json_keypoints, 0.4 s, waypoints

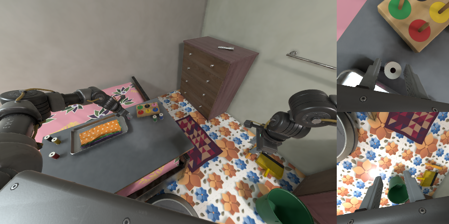R 452 -323 898, 12 -3 -99, 97 -20 12, 40. L 607 424 773, 37 -20 -91, -47 -88 0, 43. Base. Head 12 47. Camera 128 17 1400, 67 14 -73, 21 -98 0
{"right": {"points": [437.4, -320.2, 1017.1, 423.0, -317.2, 894.3, 480.9, -329.2, 901.7]}, "left": {"points": [562.7, 448.2, 882.1, 592.6, 396.1, 773.5, 622.3, 452.2, 773.3]}, "base": [0.0, 0.0, 0.000], "head": [0.214, 0.818]}

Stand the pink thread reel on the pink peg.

{"right": {"points": [437.3, -320.3, 1017.1, 422.9, -317.3, 894.3, 480.8, -329.3, 901.7]}, "left": {"points": [562.6, 447.8, 879.9, 597.4, 404.6, 771.4, 617.7, 443.0, 771.3]}}
